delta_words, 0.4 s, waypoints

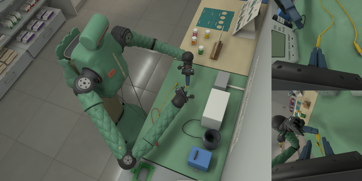R 123 1513 967, 31 53 79, 36 71 -61, 34. L 157 1563 1052, -8 66 -75, -43 65 62, 3. Base. Camera 1649, -13 83 55, 99 16 0

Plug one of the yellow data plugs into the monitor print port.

R right 7 down 17 away 16 tipaway 0 L right 3 up 4 near 6 tipnear 3 cw 3 tipright 3 close 3 B500501500
